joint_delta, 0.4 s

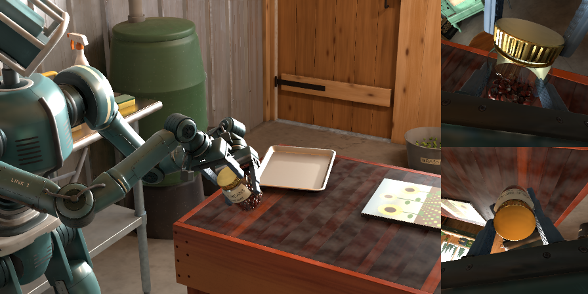R joints 67 -18 -57 68 -132 76 145, 477 259 154, 25 57 -78, -91 -15 -39, 63. L joints 13 30 15 105 -106 84 -79, 500 291 94, 54 -65 -53, -83 -30 -48, 73. Torso joints 474. Camera 1330 -1074 903, -50 77 -39, 84 54 -3

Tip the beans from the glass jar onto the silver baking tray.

R533519453503545472399490 L500500500500501500500490 T501
